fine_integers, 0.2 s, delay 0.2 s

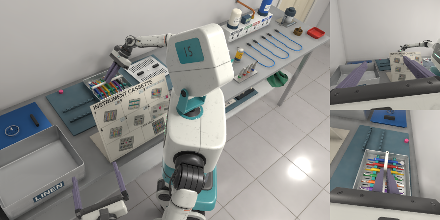R 501 -485 932, 45 46 -76, 71 -70 0, 11. L 362 262 1197, 42 -90 -7, -88 -43 22, 128. Base. Camera 180 764 2093, -2 -68 -73, -99 -9 11
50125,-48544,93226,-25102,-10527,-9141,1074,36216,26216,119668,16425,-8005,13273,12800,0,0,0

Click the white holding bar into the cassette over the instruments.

50072,-48558,92728,-25168,-10428,-9168,0,36196,26230,119666,16422,-8005,13274,12800,2,2,1
